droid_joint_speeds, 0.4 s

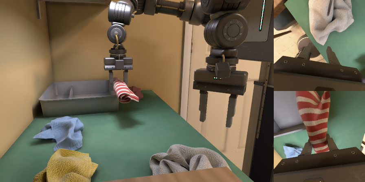R joints 102 22 -116 96 -68 9 75, 544 -183 124, 0 1 -100, -100 4 0, 43. L joints 106 29 -120 136 -65 -6 54, 372 211 117, 0 0 -100, 66 -75 0, 51. Torso joints 710. Base. Camera 684 605 301, -26 -94 -24, -96 27 0

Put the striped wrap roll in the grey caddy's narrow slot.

[0.01, 0.11, 0.00, 0.10, -0.01, -0.04, 0.05, 0.63, -0.02, -0.08, 0.03, -0.08, 0.00, 0.03, -0.07, 0.54, 0.000, -0.001, 0.000, 0.095]
